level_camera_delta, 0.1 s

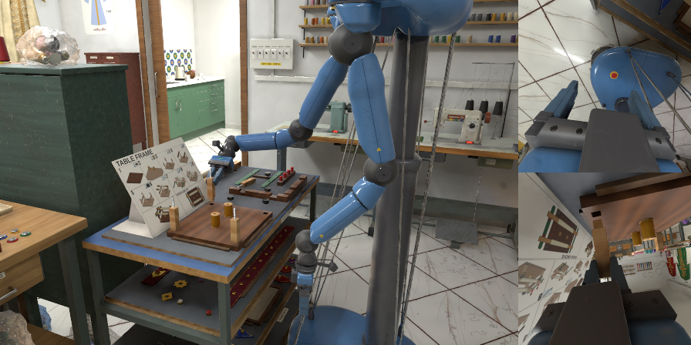R -192 526 1533, -34 50 -80, 92 0 -39, 23. L 150 814 1131, 0 100 0, 15 0 99, 94. Base. Camera 1436, 0 30 95, 100 0 0

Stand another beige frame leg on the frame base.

R500503500500500500477 L500500500 B500500500
